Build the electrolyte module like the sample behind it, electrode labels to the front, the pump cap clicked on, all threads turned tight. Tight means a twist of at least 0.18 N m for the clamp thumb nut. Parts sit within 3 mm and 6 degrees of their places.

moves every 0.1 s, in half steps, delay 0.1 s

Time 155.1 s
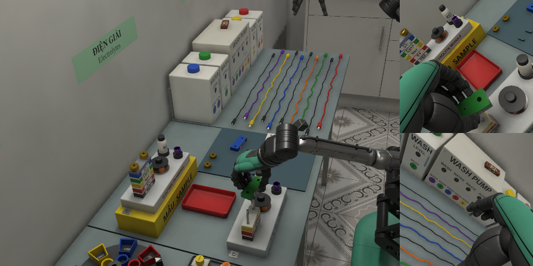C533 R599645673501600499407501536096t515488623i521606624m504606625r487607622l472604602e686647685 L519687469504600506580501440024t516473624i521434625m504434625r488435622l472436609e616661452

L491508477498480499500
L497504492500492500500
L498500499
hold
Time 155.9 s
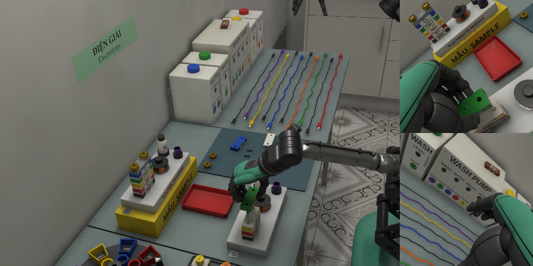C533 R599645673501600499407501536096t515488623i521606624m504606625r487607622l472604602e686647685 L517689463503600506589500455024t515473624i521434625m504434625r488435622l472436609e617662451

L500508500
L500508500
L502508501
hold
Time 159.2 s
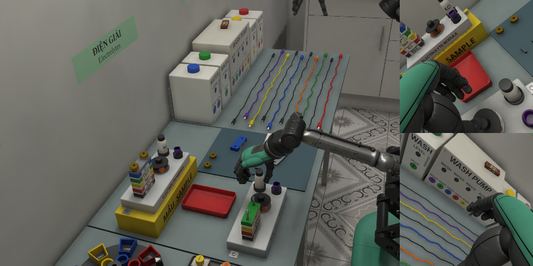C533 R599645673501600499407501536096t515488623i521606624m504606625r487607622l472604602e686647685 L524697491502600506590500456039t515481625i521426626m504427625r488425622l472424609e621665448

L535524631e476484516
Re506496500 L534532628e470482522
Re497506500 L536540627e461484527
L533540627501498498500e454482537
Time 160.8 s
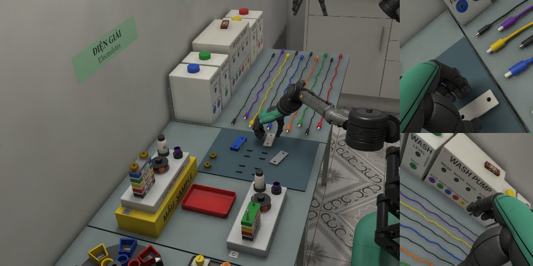C533 R599645673501600499407501536096t515488623i521606624m504606625r487607622l472604602e686648685 L545719574503600507591500458039t515481625i521426626m504427625r488425622l472424609e592656480

hold
hold
L500498497
hold
hold
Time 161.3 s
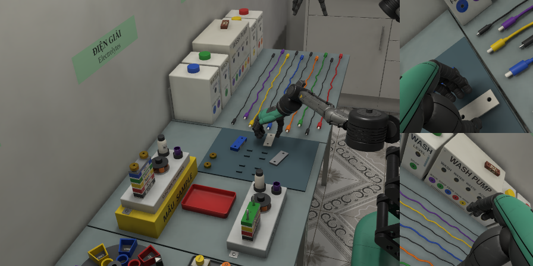C533 R599645673501600499407501536096t515488623i521606624m504606625r487607622l472604602e686648685 L545719574503600507591500458039t515481625i521426626m504427625r488425622l472424609e592656480

L500498500
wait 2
L500514500t500499500r500501500
L498526499
L500530497
L501524498
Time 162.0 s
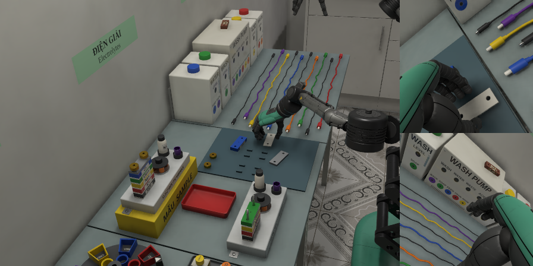C533 R599645673501600499407501536096t515488623i521606624m504606625r487607622l472604602e686648685 L545721574503600507591500458038t515480625i521426626m504427625r488426622l472424609e592657480

L502514501
hold
L500500500
hold
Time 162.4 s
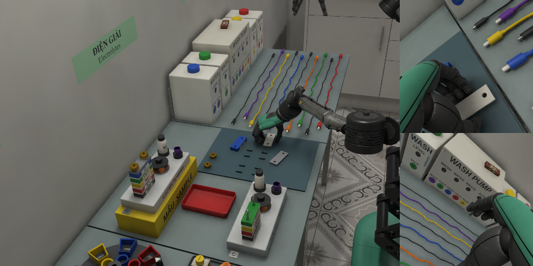C533 R599645673501600499407501536096t515488623i521606624m504606625r487607622l472604602e686648685 L545725574503600507591500458038t515480625i521426626m504427625r488426622l472424609e592658480

Lt500497500i500503500m500502500r500504500l500503500
Lt500495500i500506500m500505500r500506500l500505500
Lt500495500r500506500
Lt499495500i500506500m500505500r500506499l500505500
Lt499495500i500504500m500505500l500505500
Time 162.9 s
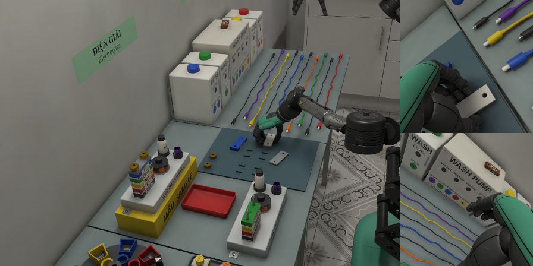C533 R599645673501600499407501536096t515488623i521606624m504606625r487607622l472604602e686648685 L545725574503600507591500458029t516476625i521431626m504431625r488432622l472428609e592658480

Lt500498499i500502499m501500500r500504500l500506500
Lt501492498i500504499m500500499
Lt501486496i500506498m500501499r500501500
L500496497t501486496i500507498r500502499
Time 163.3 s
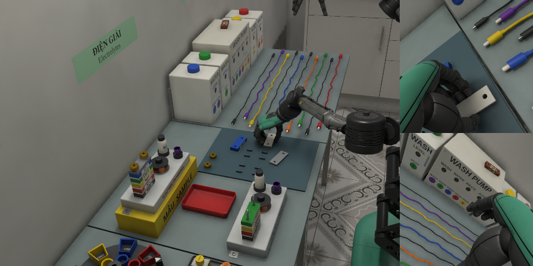C533 R599645673501600499407501536096t515488623i521606624m504606625r487607622l472604602e686648685 L545725574503600507591500458026t515474624i521433625m504433625r488435622l472435609e592658480

L500480494t501486497i500509498m500503500r500503499l501501500
L496464486m500503499
L491456468e518482470
L486456446
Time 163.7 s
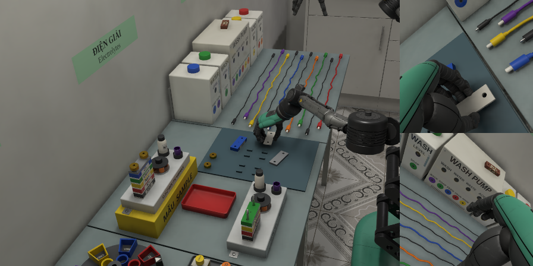C533 R599645673501600499407501536096t515488623i521606624m504606625r487607622l472604602e686648685 L544720572503600507591500458024t516473624i521433626m504434625r487435622l473436609e594656477

L479456415
L471454393500502500500
L468454379
L466454375
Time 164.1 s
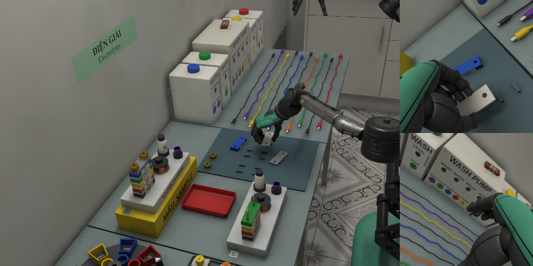C533 R599645673501600499407501536096t515488623i521606624m504606625r487607622l472604602e686648685 L539711553503600508591500458024t516473624i521433626m504434624r487436622l473436609e603658463

L467454373498502499500e554516441
L466454375e550514451
L466454375500502500500e544514462
L467458373500502500500e539516470
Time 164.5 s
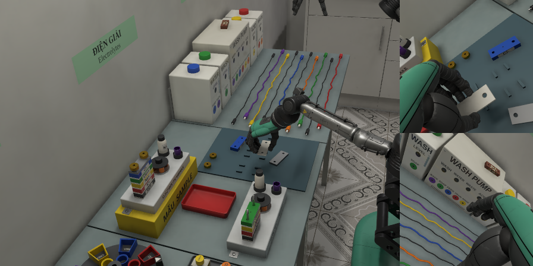C533 R599645673501600499407501536096t515488623i521606624m504606625r487607622l472604602e686647685 L534703531503600508590500457024t516473624i521433626m504434624r487436622l473436609e612661454

L466460372499504502500e531512477
L466466372t499487496e524508484
L466468372
L466470372500502500500
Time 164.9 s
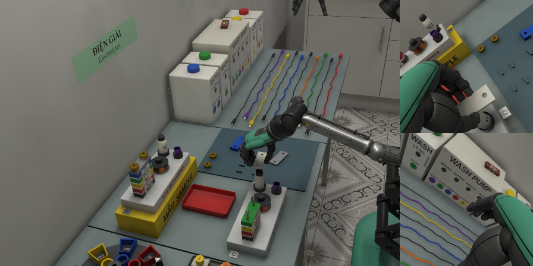C533 R599645673501600499407501536096t515488623i521606624m504606625r487607622l472604602e686647685 L527695504503600508589501455024t516473624i521433626m504434624r487436622l473436609e619663449

L466472372
L467478373
L469492386497502500500
L474504405
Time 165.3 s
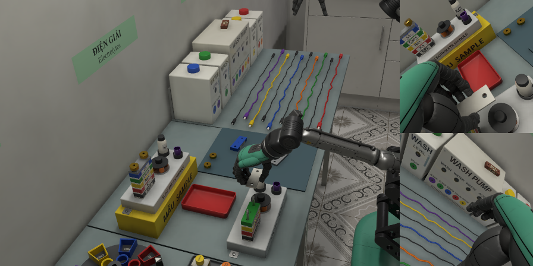C533 R599645673501600499407501536096t515488623i521606624m504606625r487607622l472604602e686647685 L520689477503600508589501454024t515473624i521433626m504434624r487435622l473436609e619663449

L481510430
L487510454
L494506476500500500500
hold
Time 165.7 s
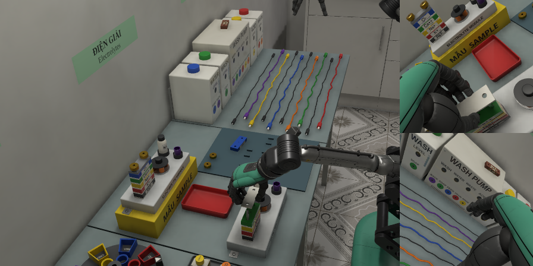C533 R599645673501600499407501536096t515488623i521606624m504606625r487607622l472604602e686647685 L516691461504600507589500454024t515473624i521433626m504434624r487435622l473436609e615662452

hold
L500500500499500502500
L500500500
hold
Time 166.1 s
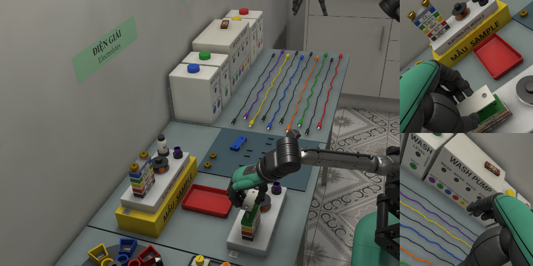C533 R599645673501600499407501536096t515488623i521606624m504606625r487607622l472604602e686647685 L516691461503600507588501453024t515473624i521433626m504434624r487435622l473436609e615662452

hold
L501502498500498500500
L503504500500496500500
L503508500
L500508500
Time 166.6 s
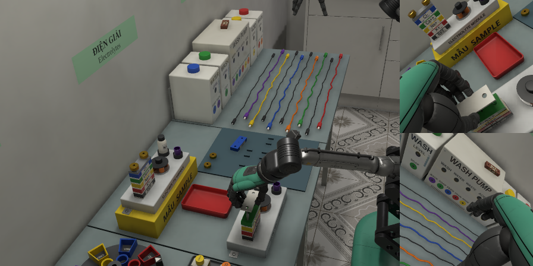C533 R599645673501600499407501536096t515488623i521606624m504606625r487607622l472604602e686647685 L516692461503600507589501455024t515473624i521433626m504434624r487435622l473436609e616662451

L500508500
L500506500
L501504498
hold
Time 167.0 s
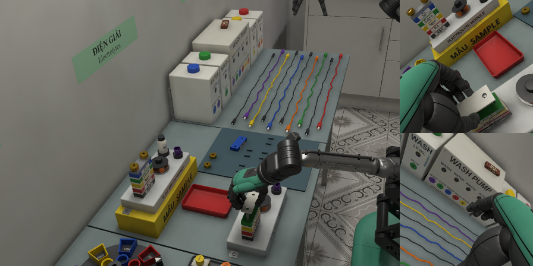C533 R599645673501600499407501536096t515488623i521606624m504606625r487607622l472604602e686647685 L516693461503600507589501455024t515473624i521433626m504434624r487435622l473436609e616663451

hold
hold
L502504501
L502510501
L500518500
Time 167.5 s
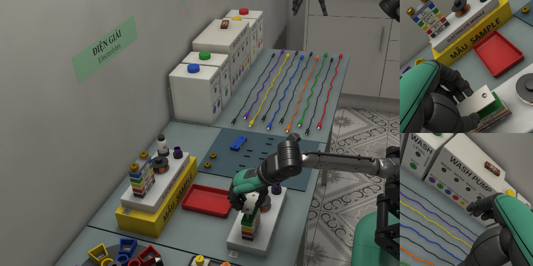C533 R599645673501600499407501536096t515488623i521606624m504606625r487607622l472604602e686647685 L516694460503600507589501455024t515473624i521433626m504434624r487435622l473436609e617663451

L500522500
L499524502
L502524501
L500518500
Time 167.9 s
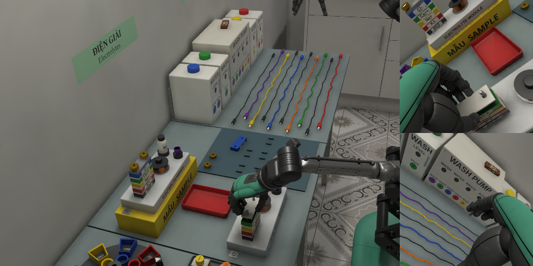C533 R599645673501600499407501536096t515488623i521606624m504606625r487607622l472604602e686647685 L516698460503600507589501455024t515473624i521433626m504434624r487435622l473436609e617664450

L500512500
L500506500
Lt500487497i499509498r501504499
hold
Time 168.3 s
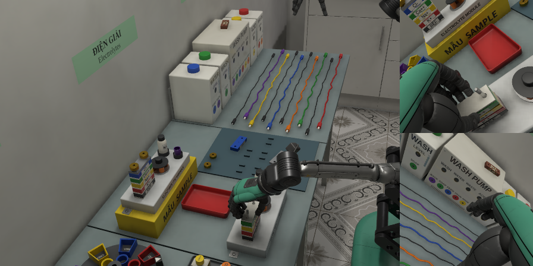C533 R599645673501600499407501536096t515488623i521606624m504606625r487607622l472604602e686647685 L516701461503600507589501455024t515473624i521433626m504434624r487435622l473436609e618664450

hold
Lt500493499i500504499m500501500r500501499
L500498500t500499500i501500500m500499500r499500500
L500496500t500501500i500499500r500499500l500499500
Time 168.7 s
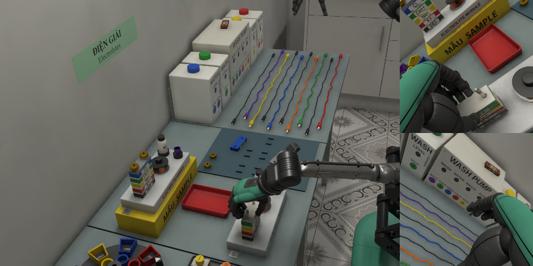C533 R599645673501600499407501536096t515488623i521606624m504606625r487607622l472604602e686647685 L516701461503600507589501455025t515474624i521434626m504434624r488436622l473436609e618665450

L500494500t500501500i500498500m500498500r500498500l500498500
L502478504t500502500i500498500m500497500r500497500l500497500
L502458510t500502500i500497500m500497500r500497500l500496500
L500446527t500505500i500495500m500495501r500492500l500490500
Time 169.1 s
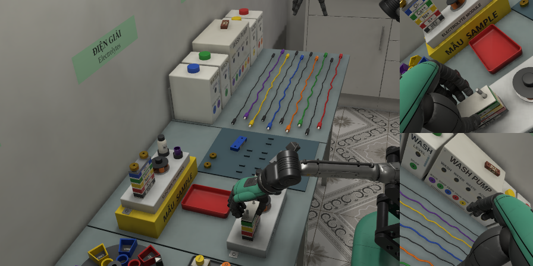C533 R599645673501600499407501536096t515488623i521606624m504606625r487607622l472604602e686647685 L516698461503600507589501455030t515476625i521431626m504431624r488433622l473434609e617664450

L500446545500502500500l500491500
L502462565
L503484579500502500500
L501506602500504500500m500499500
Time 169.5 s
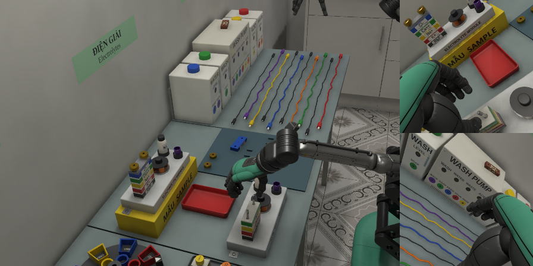C533 R599645673501600499407501536096t515488623i521606624m504606625r487607622l472604602e686647685 L516689471503600507589501454038t515480625i521426626m504427625r488426622l473424609e616662451

L501522620
L502532635498504499500e480496514
L502532637500504500500e473490519
L504534636500504500500e469488526
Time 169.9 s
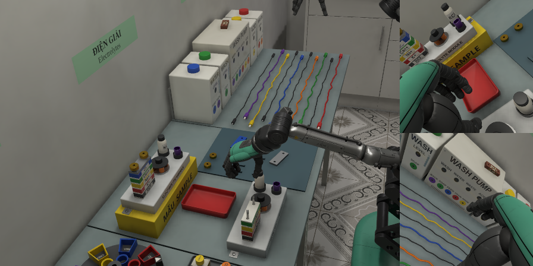C533 R599645673501600499407501536096t515488623i521606624m504606625r487607622l472604602e686647685 L516693493503600506588500452039t515480625i521426626m504426625r488426622l473424609e613662453

L504538633500504500500
L502540632499504502500
L502544632499504502500
L504546633500504500500
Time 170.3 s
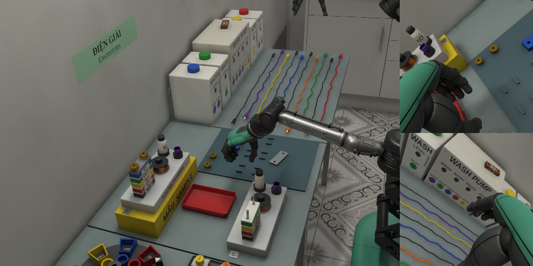C533 R599645673501600499407501536096t515488623i521606624m504606625r487607622l472604602e686647685 L516701521503600505586500450039t515480625i521426626m504426625r488426622l473424609e606660460

L504544633500504500500e451492566
L502544632500504500500e451490574
L502540629500504503500e454494580
L502540616
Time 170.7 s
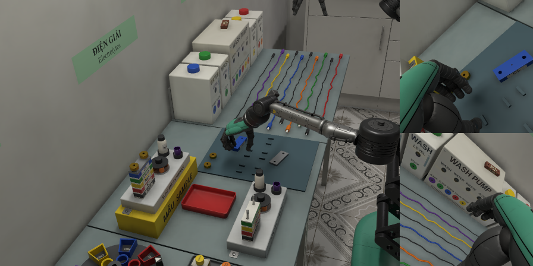C533 R599645673501600499407501536096t515488623i521606624m504606625r487607622l472604602e686647685 L516711552504600505585499447039t515480625i521426626m504426625r488426622l473424609e593659478

L501530599502502501500
L502526571500502500500
L500516548
L499506523
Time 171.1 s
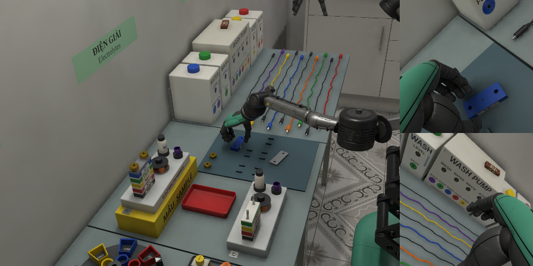C533 R599645673501600499407501536096t515488623i521606624m504606625r487607622l472604602e686647685 L516717569504600504584499445039t515480625i521426626m504426625r488426622l473424609e588660488

hold
hold
L501500498
L500502500
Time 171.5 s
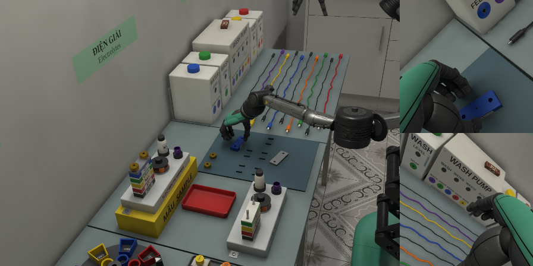C533 R599645673501600499407501536096t515488623i521606624m504606625r487607622l472604602e686647685 L516718572503600504584500445039t515480625i521426626m504426625r488426622l473424609e588661490

L500514500
L500524500
L501528498
L501524498
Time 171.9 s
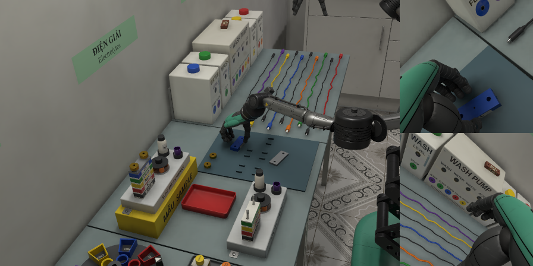C533 R599645673501600499407501536096t515488623i521606624m504606625r487607622l472604602e686647685 L516721572503600504584500445039t515480625i521426626m504426625r488426622l473424609e587662490

L501514498
Le499494502
hold
hold
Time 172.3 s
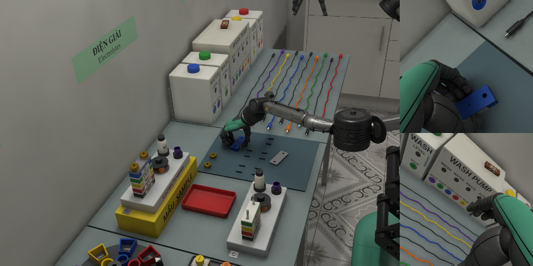C533 R599645673501600499407501536096t515488623i521606624m504606625r487607622l472604602e686647685 L516724572503600504584500445039t515480625i521426626m504426625r488426622l473424609e587663490

L500498500t500496500i500505500m500503500r500503500l500502500
Lt500494500i500507500m500505500r500505500l500504500
Li500507500m500505500r500505500l500504500
Lt500495500i500505500m500505500r500505500l500504500
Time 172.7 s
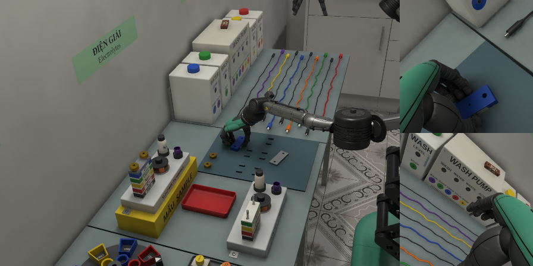C533 R599645673501600499407501536096t515488623i521606624m504606625r487607622l472604602e686647685 L516724572503600504584500445033t515477625i521430626m504429625r488428622l473426609e587662490

Lt500499500m500501500r500506500l500506500
Lt500491498i500506498m500501499r500506500l500507500
Lt501482495i500510497m500503499
Lt502476492i499512496m500505498r500503499
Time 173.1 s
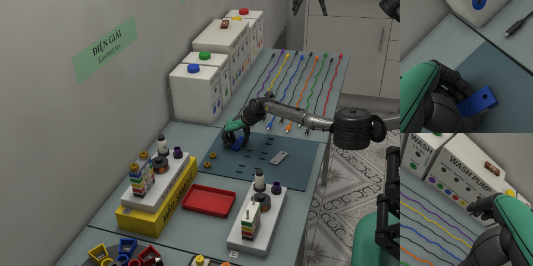C533 R599645673501600499407501536096t515488623i521606624m504606625r487607622l472604602e686647685 L516724572503600504584500445027t515475625i521434626m504432625r488434622l473433609e587662490

L500496500i499513496r500504499
L499482492i499515496m500505499l500502500
L500468482
L500460460t500479493m501505498
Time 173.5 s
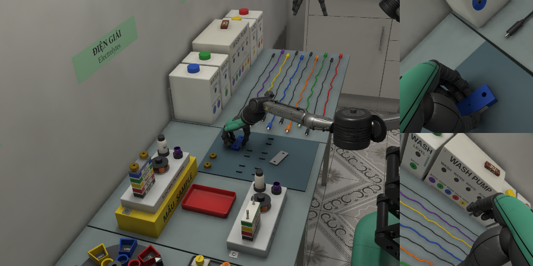C533 R599645673501600499407501536096t515488623i521606624m504606625r487607622l472604602e686647685 L516723572503600504584500445024t516473624i521433626m504433625r487435622l473436609e587662490

L499460438i500516495r501505498
L498458411500498500500t500480494i500515495
L498458390500496500500e535492427
L499456377500496500500i499514496m500504499r500503499e543492423
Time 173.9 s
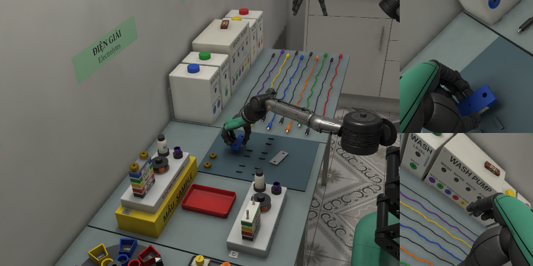C533 R599645673501600499407501536096t515488623i521606624m504606625r487607622l472604602e686647685 L516715560503600504584500446024t516473624i521434626m504434624r488436622l473437609e591660481

L500456375500496500500e547494427
L499454377e544500437
L499458377498496499500t499480494i500513496m500503499
L497458375t499481494
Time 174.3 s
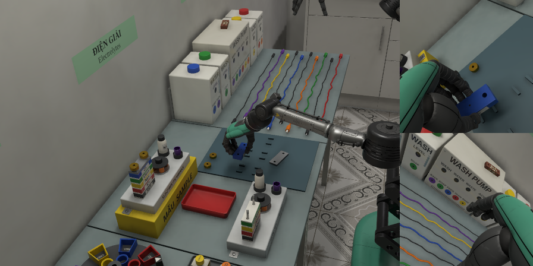C533 R599645673500600499407501536096t515488623i521606624m504606625r487607622l472604602e686647685 L516706534502600505585501448024t516474624i520434626m504434625r487436622l473437609e601659465

L497454375498496499500t499481495
L498456374t499482495i500512497r501503499
L498456374500496500500
L499456377500496500500
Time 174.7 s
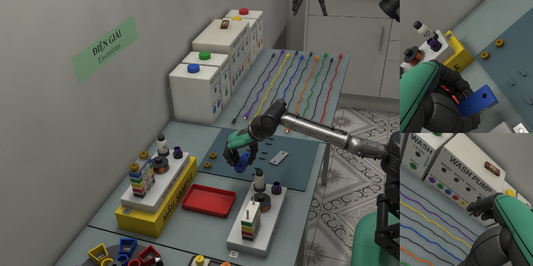C533 R599645673501600499407501536096t515488623i521606624m504606625r487607622l472604602e686647685 L516697508503600504587500450025t515474624i521434626m504434625r487435622l473437609e610661456

L499458377500496500500r500502499
L497464378t500482495i499511497
L497472381498496499500t500483495
L498486392t500483496m500503499
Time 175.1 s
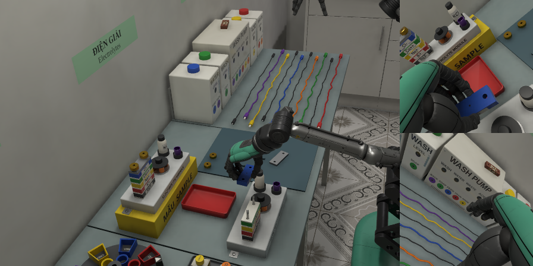C533 R599645673501600499407501536096t515488623i521606624m504606625r487607622l472604602e686647685 L516688480502600505588500453025t515474624i521434626m504434625r488434621l473437609e615662452

L499500409500498500500
L500510433500498500500t501481495i500512497e503496497
L500510455e500496497
L498504477t501482495i500511497e498496499
